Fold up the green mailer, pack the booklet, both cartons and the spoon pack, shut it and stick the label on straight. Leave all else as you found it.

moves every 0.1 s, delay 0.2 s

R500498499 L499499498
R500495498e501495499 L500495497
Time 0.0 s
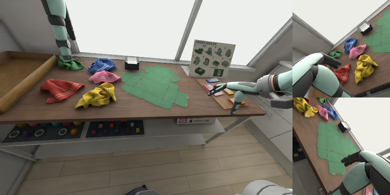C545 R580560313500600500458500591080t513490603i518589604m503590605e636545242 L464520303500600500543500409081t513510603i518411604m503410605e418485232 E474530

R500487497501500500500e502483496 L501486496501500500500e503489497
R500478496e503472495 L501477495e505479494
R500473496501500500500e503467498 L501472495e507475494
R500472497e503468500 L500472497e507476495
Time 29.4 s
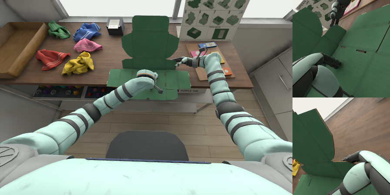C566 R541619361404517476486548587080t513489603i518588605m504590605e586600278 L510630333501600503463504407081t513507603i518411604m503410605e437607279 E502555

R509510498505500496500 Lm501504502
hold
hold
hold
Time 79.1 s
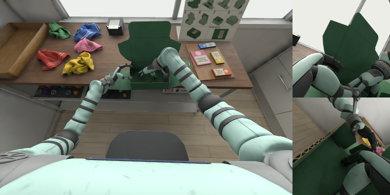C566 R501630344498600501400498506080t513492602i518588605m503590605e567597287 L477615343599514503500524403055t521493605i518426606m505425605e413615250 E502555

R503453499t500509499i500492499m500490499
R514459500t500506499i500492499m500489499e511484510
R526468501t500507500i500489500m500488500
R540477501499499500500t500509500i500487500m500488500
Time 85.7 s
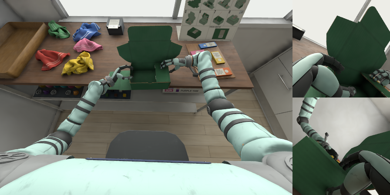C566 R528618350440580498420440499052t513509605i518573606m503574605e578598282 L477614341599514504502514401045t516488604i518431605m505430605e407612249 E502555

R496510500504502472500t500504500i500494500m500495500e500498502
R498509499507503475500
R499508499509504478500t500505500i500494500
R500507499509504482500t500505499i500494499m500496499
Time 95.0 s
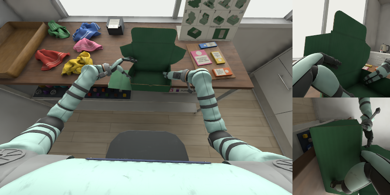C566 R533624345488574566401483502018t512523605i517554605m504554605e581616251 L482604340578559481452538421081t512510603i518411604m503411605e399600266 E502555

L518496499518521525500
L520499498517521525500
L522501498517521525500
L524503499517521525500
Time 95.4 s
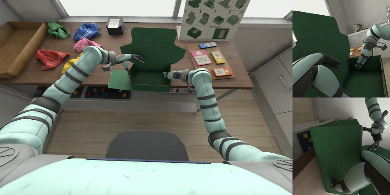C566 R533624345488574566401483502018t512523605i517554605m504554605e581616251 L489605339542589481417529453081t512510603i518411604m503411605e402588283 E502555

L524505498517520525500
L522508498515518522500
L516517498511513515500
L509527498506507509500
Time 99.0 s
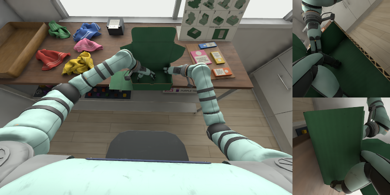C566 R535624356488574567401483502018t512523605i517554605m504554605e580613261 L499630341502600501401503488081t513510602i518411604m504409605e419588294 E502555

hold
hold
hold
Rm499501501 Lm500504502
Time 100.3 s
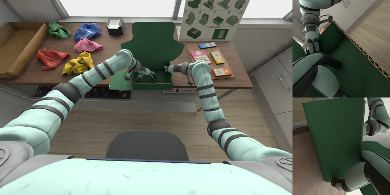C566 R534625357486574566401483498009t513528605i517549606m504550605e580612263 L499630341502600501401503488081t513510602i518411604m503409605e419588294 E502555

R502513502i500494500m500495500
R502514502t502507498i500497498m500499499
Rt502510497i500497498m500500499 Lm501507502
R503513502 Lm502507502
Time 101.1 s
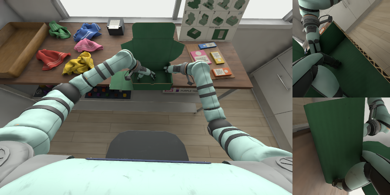C566 R534626357487576564401484499006t510528605i518546605m504548605e581611265 L499630342502600502401502488081t512510602i518411604m503409605e420588294 E502555

Lm502509502
hold
Lt503496501m503509503
hold
Lm503510503
hold
hold
hold
Lm503511502
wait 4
Lm503511502
R503509502t502504499i500498499 Lm503512502
R503503501t500501500i500499500m500499500
R503495498t500499500i500501500m500501500
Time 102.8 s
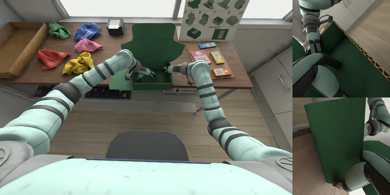C566 R534626357487576564401484499006t510528605i518546605m504548605e581611264 L499630342502600502401503488081t513510603i518411604m503409605e420588294 E502555

R502486493t500498500i500502500m500502500 Lm502512503
R502475486t500497500i500502500m500503500e506501492 L500499497
R501467481t500497500i500502500m500503500e509499493 L499479497
R498464480t501493500i500510499m500508499e511496498 L499461498t499499501m500509502
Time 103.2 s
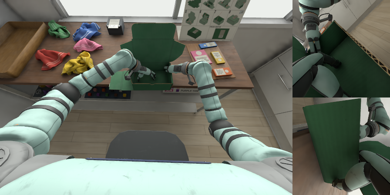C566 R534621354486575565401484498010t510527605i518549606m504550605e582611261 L499630340502600501401502488081t515509603i518411604m505411605e419587293 E502555

R492466481498499500500t502489500i500515499m500513500e509493504 L499453498499499501500t498502500m498495499
R487475485492500499500t502485500i500518500m500514500e506490515 L495458498497495498500t498503500m498491498
R483487491484500498500t502482499i500518500m500517500e503484526 L488468499494489495500t499503500m498491498
R482496496478500496500t501481500i500518500m500518500e501480533 L480480500490482491500
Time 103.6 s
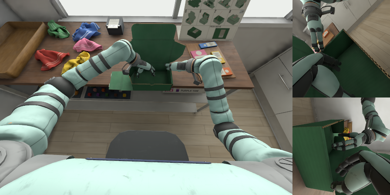C566 R532607346486576564401484498029t511518605i518560605m504560605e586609263 L498614340501600500401501486081t514508604i518411604m505418607e415578297 E502555

R482498497477501495500t501481499i500518500m500520500 L474489501487476487500
R482499497477501495500t500485498i499513499m500517500 L471495499485472486500
R482498497476501496500i500508498 L470496498484471485500
R484501497477502496500i500504499 L469497498484471485500
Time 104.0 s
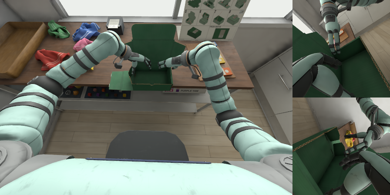C566 R525606343492593537400491503074t513496605i518584606m504582606e586599277 L489606339518597487411511456081t513510603i518411604m503411606e402578289 E502555

R486505498480501496500t500498500 L470497498484470485500
R489514498485500497500 L470497498485470486500e476508469
R494526498492500499500 L470497498485471486500
R498534499497501500500e488516491 L471497497485471485500
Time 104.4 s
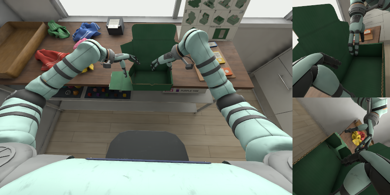C566 R518610341500600503400500506080t512489603i518589604m503590605e583591287 L475603338551584481448512415081t513510603i518411604m503411606e390581276 E502555

R500537499e488518487 L472497496485471485500
R500534498 L474500496486473485500m500499500
R501526499 L479504497488477484500
R501519499 L487513499492483482500
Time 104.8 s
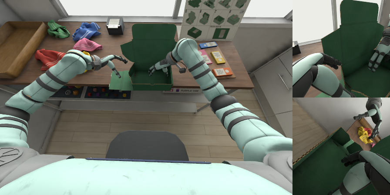C566 R517624341500600500400500507080t513490603i518589604m504590605e578598282 L465602338573568490486500401081t513510603i518411604m503411606e381582261 E502555

R501515499 L497525500498491480500
R501511499 L505535501504498479500e522538479
R501510499 L511543504508502478500e541551481
L510537505508502482500e545547484
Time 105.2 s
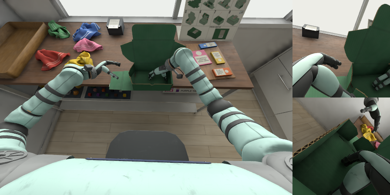C566 R517630342498600501400498507080t512490603i518589604m503590604e577600281 L461609339590544501505492400081t513510603i518411604m503410606e385594252 E502555

L505517502
Rt501501500m500500502 L502503500501500498500
hold
hold
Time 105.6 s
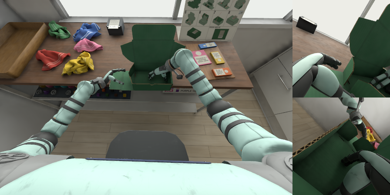C566 R517630342497600501400497507080t513489603i518589604m504590604e577600281 L464621340597524502502500400081t513510603i518411604m503410606e397606248 E502555

Rm500500503 L513504501
Rt501502501 L525509503500501501500
Rm499500503 L530507503
L530504501500501500500
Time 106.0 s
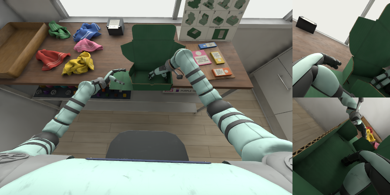C566 R517630342497600501400497507080t513488603i518589604m504590604e577600281 L468622340597524501502500400081t513510603i518411604m503410606e400608250 E502555

R500510499 L527501500
L524500500
L523499500t499500500
Rt501502501m499500502 L523499500
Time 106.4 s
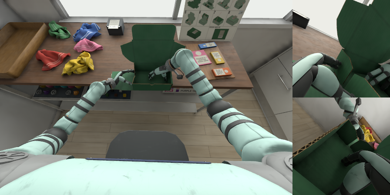C566 R517630342496600501400496507080t513489603i518589604m504589605e577600281 L481624341597524500500500400081t513510603i518411604m503410606e404610254 E502555

L522499501
L520500501
L517500500t501501500i500499500
L513499500
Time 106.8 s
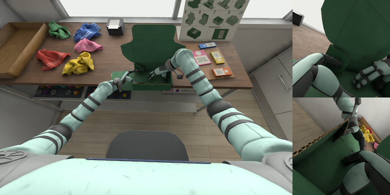C566 R517630342496600501400496507080t513489603i518589604m504590606e577600281 L490624341597524500500500400081t512510603i518411604m503410606e408610257 E502555

Rm499500501 L507499500
hold
Lt501501500
Lm501500499
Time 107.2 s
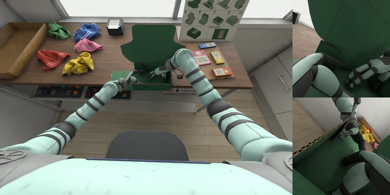C566 R517630342496600501400496507080t513489603i518589604m504590605e577600281 L495624341597524500500500400081t513510603i518412604m503410606e410611258 E502555

Rt501503501 L497499501t500502499
Rm498500502 L491499501
L478497500
L464495500
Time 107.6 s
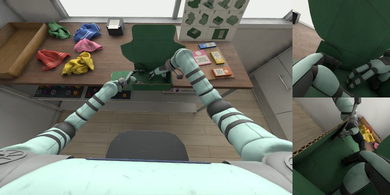C566 R517630342497600501400496507080t513489603i518589604m504590605e577600281 L492624341597524500500500400081t513511603i518412604m504411605e408610258 E502555

L459494500
L459494500
L459495500
L461495500t500499501m499500501
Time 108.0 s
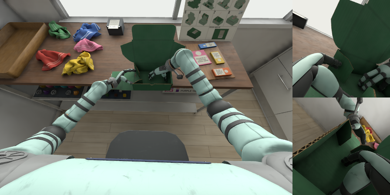C566 R517630342497600501400496507080t513489603i518589604m503590605e577600281 L476622341597524500500500400081t513512603i518412605m504410605e400607253 E502555

L476497500
L493499501
hold
Rm499500501
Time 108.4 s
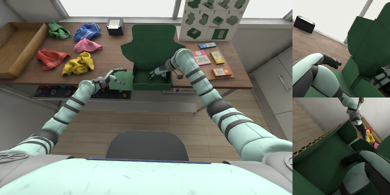C566 R517630342496600501400496507080t513489603i518589604m503590605e577600281 L465621341597524500500500400081t513511603i518412605m503410606e397606250 E502555

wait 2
L500500501
hold
L500500501
hold
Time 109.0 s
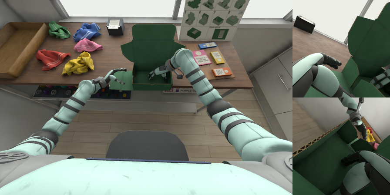C566 R517630342497600501400497507080t513489603i518589604m504590605e577600281 L465621341597524500500500400081t513510603i518412605m503410606e397606250 E502555

hold
L491497490510504507500t500493502i500503501m500503500
L483495479521509515500t500491502i500509501m500508500
Rm498500502 L481495475524510517500t500492501i500511501m500511500
L481495475524510517500m500510500
L481495475524511517500t500497499m500504499
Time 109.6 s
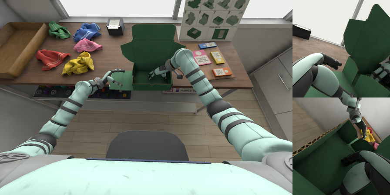C566 R517630342497600501400497507080t513489603i518589604m504590605e577600281 L460620333591541499488523403071t513503605i518420607m503417606e395606243 E502555

L482496475524510517500t500497500i500499499m500502500
L484499476524505516500t500497501m500502500
Rt501504501 L486504477524500513500t500489501i500505500m500505500
L489509480523493510500t500498500i500499500m500501500
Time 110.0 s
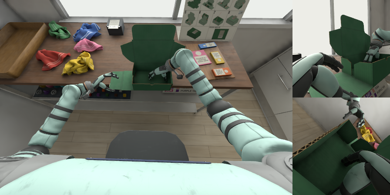C566 R517630342497600501400497507080t513489603i518589604m503590605e577600281 L451619322577563508468550420064t513499605i518423606m503423605e393606231 E502555

L492513483524487508500t500492500i500504500m500502500
L493516485524484506500t500505499i500498499m500498500
L494518485524483505500t500504499
Rt501505501 L495519486525482504500i500497500e565510469
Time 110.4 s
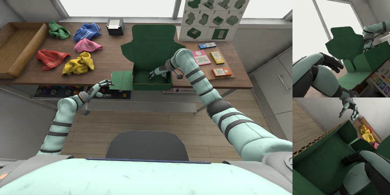C566 R517630342497600501400497507080t513489603i518589604m503590605e577600282 L447624316566564539470570435055t513493605i518426606m503425605e411613211 E502555

L495521488524483503500e555505481
L496525498521487501500e544507503
Rt501505501m499499502 L498530508519491498500e531510522
Rt502505501 L501532515516496495500e514511535
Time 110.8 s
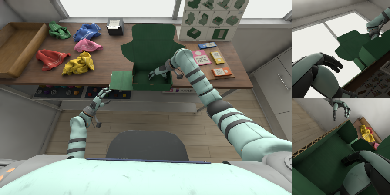C566 R517630342497600501400497507080t512490603i518589604m503591605e577600282 L444634312547543577481590462062t513498604i518423606m503424605e435617204 E502555

Rt502506501 L502529520513498494500e503511542
L501517524510498495500
Rt502504500m499498502 L500502526505499497500
Rt501503500m499497502 L499484518497503501500
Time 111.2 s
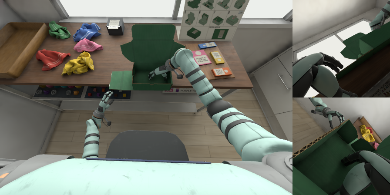C566 R517630342497600501400497507080t513491603i518589604m503591605e577600282 L444644318545522587490598481062t513498604i518423606m503424605e439621221 E502555

L498471509490508506500
L499464505487512509500
L501462504485514510500m500499500
Rm501496501 L504465505485518512500
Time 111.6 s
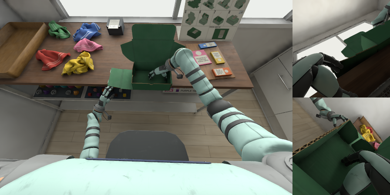C566 R517630342497600501400497507080t514491603i518589604m502591605e577600282 L444636325551530581484596475062t513498604i518423606m503424605e431621220 E502555

L506467506486522514500e423476519
Rm502495501 L508468507487524515500
Rm502495502 L511470507488524515500
L516472508491526513500i500499499
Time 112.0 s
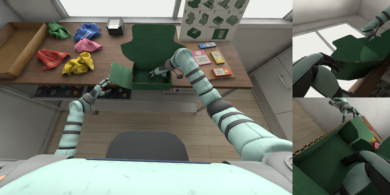C566 R517630342498600501400498507080t513491603i518589604m502591605e577600282 L447622326562556555457583464062t513498604i518424606m503423605e401611227 E502555

Rm502495503 L521473511494528511500
L524476515496529509500
Rt499504500m502494503 L526480518498527508500i500498500
L526484519499522506500
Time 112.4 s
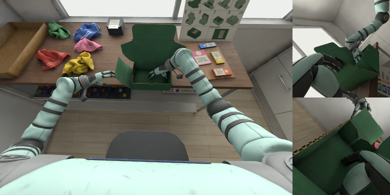C566 R517630342498600501400498508080t514490603i518589604m503591605e577600282 L455611329564573521430568478062t513498604i518424605m503423605e388597253 E502555

L524488519499516504500
L523492519500508502500
Rm502493503 L521496518500502500500
L519500517500500499500
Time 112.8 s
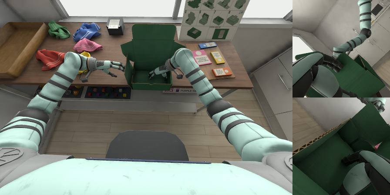C566 R517630342497600501400497508080t514491602i518589604m503591605e577600281 L465605337562579500421562500062t513498604i518423605m503423605e395591274 E502555

Rt498503501m502492503 L520503516500499498500
L520506514500499496500
L519510512500499495500i500499500
Rt498504501m502492502 L518514509501499495500
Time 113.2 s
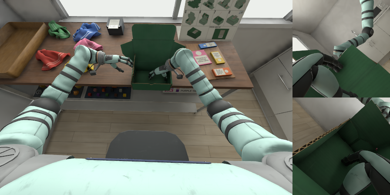C566 R517630342497600501400497508080t514490602i518589604m503591605e577600281 L475606345565576499424565500062t513498604i518423605m503423605e403592281 E502555

L515517507501500494500i500499500
L510520504500500493500
L506520501500499494500i500501500
L503512500500499497500i500501500
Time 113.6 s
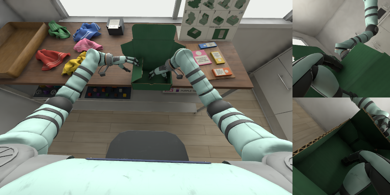C566 R517630342497600501400497508080t513490602i518589604m503590605e577600281 L481612348571570500430571501063t513498604i518422605m504422605e413597282 E502555

L501504500m500503500
Rm503491502
Rt498504500 Li500502500
Rm503491503 Li500503500m500504500
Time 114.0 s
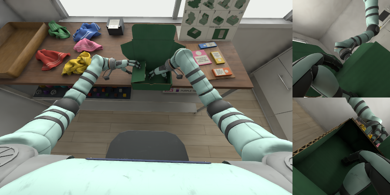C566 R517630342497600501400497508080t513490602i518589604m503591605e577600281 L482616348575567500433575500064t513498604i518422605m503421605e415598282 E502555

hold
Rt497504501m503490503 Lm500504500
L501502501500500503500t500491501i500507501
L502504501499499512500i500506501m500502500
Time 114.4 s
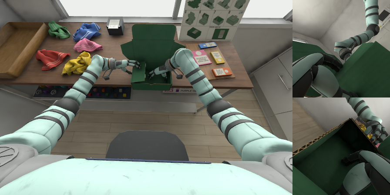C566 R517630342497600501400497508080t513491602i518589604m503591605e577600281 L482616348574567500433574500064t513498604i518423605m503422605e414598282 E502555

L504506501498498520500t500491500m500502500
Rm503490503 L505509501499498525500t500494500i499505500m500502500
L506510501500498527500i499505500
L505510500501498527500t500496500i499506500m500503500e492478515
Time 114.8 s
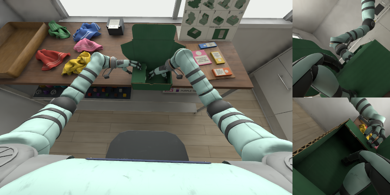C566 R517630342497600501400497508080t513490602i518589604m503590605e577600281 L483619348558581500419558498054t513492605i518426606m504424605e411594284 E502555

L504510500503497526500t500495500m500503500e494478515
L503510500506497524500i500505500m500503500
L501508499509497522500t500495500i500505500m500503500
L500507499509496518500i500505500m500503500
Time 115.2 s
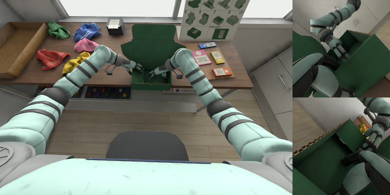C566 R517630342497600501400497508080t513490603i518589604m503590605e577600281 L484624348522598505403522495048t513489605i517430606m504427605e408585290 E502555

L500506500508496513500t500495499i500505499m500504499
Rm503489502 L498504500507497508500t500495499i500505499m500504500
Rt497504500 L498503500505498503500t500494499i500505500m500504500
L498503500502499501500m500503500
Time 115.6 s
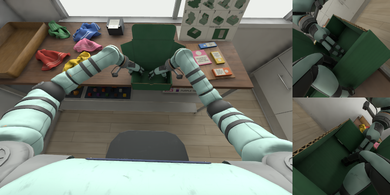C566 R517630342497600501400497508080t513491603i518589604m503590605e577600281 L483627348497598518400499491039t513484604i517434605m504431605e407582292 E502555

L498502500500500499500t501497500i500505500
L499501500500501494500t501497500i500505499m500503500
L498499500500502488500t501497500i500505499
Rm503488503 L497498499500503485500t501495499i500506499m500503500
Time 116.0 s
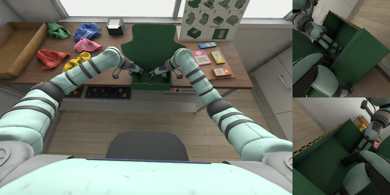C566 R517630342497600501400497508080t513491602i518589604m503590605e577600281 L482628348497598521401499490032t513480604i518437605m504434605e406583290 E502555

L496498499500503484500t501493499i500506499m500503500
L495498500500503484500t501492499i500507499m500503500
L495498500501503486500t501492499i500507499m500503500
L496499500503502492500t501491498i500508499m500504499
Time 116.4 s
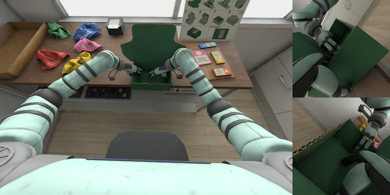C566 R517630342497600501400497508080t513491602i518589604m503591605e577600281 L481627347519596520402521494027t513478604i518440605m504438605e403588284 E502555

L497500499505500499500t501490498i499510498m500505499
Rm503487502 L498501498509498506500t501490498i499511498m500506499
L499501498510497510500t501490497i499512497
L499501499506498507500t501490497i500514497m500507498
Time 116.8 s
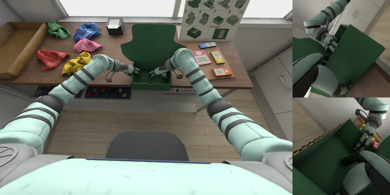C566 R517630342497600501400497508080t513491602i518589604m503591605e577600281 L480627347525593528404527498022t513474604i517440605m504439605e401591280 E502555

Lt502489496i500514496
Rm503486503 Lt502488496i500515496
Lt502487496m500507498
Lt502486495i500516496m500508498
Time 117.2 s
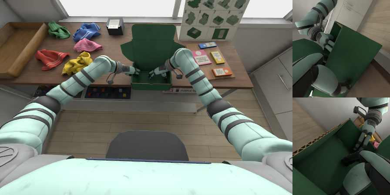C566 R517630342497600501400497508080t513491602i518589604m503591605e577600281 L480627347520592534402522497021t513474604i518441605m503440605e400590280 E502555

Lt502485494i499516495m500508497
hold
Rm503485502 L501500501496499504500t501493498i500508498m500504499
L506497502491498508500t500500501i501500500m500499500
L507498503491497511500t500501500i501498500
L506502502496496513500i500496501m500497501
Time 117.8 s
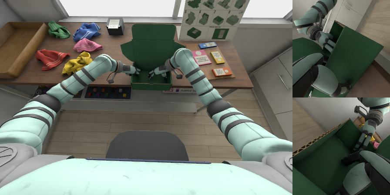C566 R517630342497600501400497508080t513491602i518589604m503590605e577600281 L481627348514595528401516495023t513477604i518442605m503441605e402588284 E502555

L505503501499496512500t500499499i500496500m500497500
Rm503487503 L503503501500497509500t500500499i500497500m500496500
L502502500500499506500i500497500
Lt500498499m500497500
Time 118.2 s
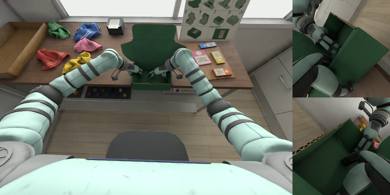C566 R517630342497600501400497508080t512491602i518589604m504589605e577600281 L482628348497597524401500489031t513480604i518437605m503437605e406584289 E502555

hold
hold
Lt500503501m501502500
Lt500500501i500502500m500501500
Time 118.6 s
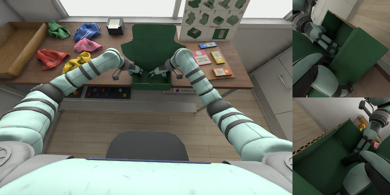C566 R517630342497600501400497508080t512491602i518589604m504589605e577600281 L482628348496597524401498490034t513480604i518435605m503434605e406583290 E502555

Rm503487503 Lt500495500i500505500m500502500
Rt498503501 Lt501488498i500508499m500503500
Rt499503501 L502501501498499501500t502479494i499513497m500507498
L502500501496499501500t503472489i499519495m500509498
Lm500508498
